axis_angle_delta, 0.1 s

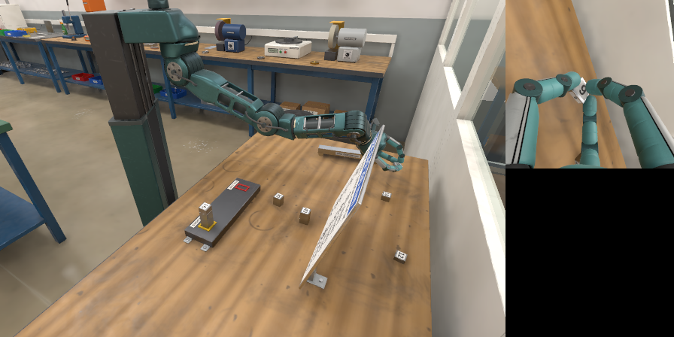R 783 -237 71, 84 -17 -51, 8 -90 43, 15, tips 0 -22 152, 3 2 150, -19 11 152. Base. Camera 263 -966 540, 4 84 -55, 100 -6 -1

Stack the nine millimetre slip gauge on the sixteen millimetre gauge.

position: 0.0 0.0 0.7; gripper: 0.0; thumb: 0.0 0.3 -0.1; index: 0.0 0.0 0.0; middle: 0.3 -0.2 -0.2
base: 0.0 0.0 0.0
